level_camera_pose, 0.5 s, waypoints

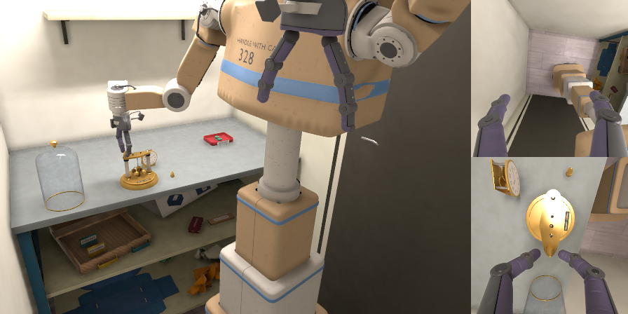R -399 565 1218, 0 100 0, 61 0 -79, 28, tips 0 -23 146, 0 22 147. L 95 139 465, 0 100 0, -65 0 76, 126, tips 0 75 146, 0 -74 147. Base. Camera 1507, 2 43 90, 100 -4 0
R400641555500600500561500421028t500500500i500500500 L524535366500600500435500576126t500500500i500500500 B500500500

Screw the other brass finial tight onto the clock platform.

R406626557497600501592503461028 L524535367500600500435500576126
